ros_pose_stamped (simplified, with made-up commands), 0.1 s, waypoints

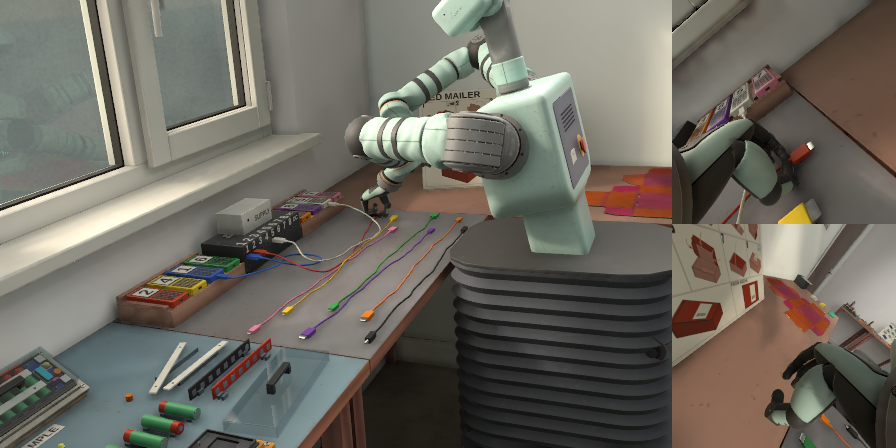R 376 -362 101, 4 -17 -98, -98 -18 -1, 9, tips 15 24 90, 14 55 91, 6 36 62. L 493 -209 -4, 0 -18 -98, -100 -7 1, 0, tips 15 -30 90, 16 -41 90, 6 -37 55. Base. Camera -239 1489 573, 43 -85 -30, -90 -42 -8
right_pose: {position: {x: 0.3761, y: -0.3617, z: 0.1005}, orientation: {x: 0.767, y: -0.636, z: 0.069, w: 0.054}}
right_gripper: {position: 0.0092}
right_thumb: {thumb_x: 0.0148, thumb_y: 0.0239, thumb_z: 0.0904}
right_index: {index_x: 0.0145, index_y: 0.0553, index_z: 0.0914}
right_middle: {middle_x: 0.0055, middle_y: 0.0361, middle_z: 0.0625}
left_pose: {position: {x: 0.4934, y: -0.2093, z: -0.0035}, orientation: {x: 0.729, y: -0.679, z: 0.060, w: 0.064}}
left_gripper: {position: 0.0000}
left_thumb: {thumb_x: 0.0148, thumb_y: -0.0303, thumb_z: 0.0896}
left_index: {index_x: 0.0164, index_y: -0.0408, index_z: 0.0902}
left_middle: {middle_x: 0.0057, middle_y: -0.0366, middle_z: 0.0555}
base: {forward: 0.0000, left: 0.0000, turn_left: 0.000}

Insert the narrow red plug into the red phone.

right_pose: {position: {x: 0.3771, y: -0.3621, z: 0.0999}, orientation: {x: 0.767, y: -0.636, z: 0.069, w: 0.054}}
right_thumb: {thumb_x: 0.0147, thumb_y: 0.0241, thumb_z: 0.0903}
right_index: {index_x: 0.0140, index_y: 0.0558, index_z: 0.0915}
right_middle: {middle_x: 0.0055, middle_y: 0.0362, middle_z: 0.0626}
left_pose: {position: {x: 0.4472, y: -0.1929, z: 0.0227}, orientation: {x: 0.731, y: -0.677, z: 0.061, w: 0.064}}
left_thumb: {thumb_x: 0.0175, thumb_y: -0.0488, thumb_z: 0.0789}
left_index: {index_x: 0.0203, index_y: -0.0240, index_z: 0.0771}
left_middle: {middle_x: 0.0057, middle_y: -0.0376, middle_z: 0.0541}
base: {forward: 0.0002, left: -0.0004, turn_left: 0.000}
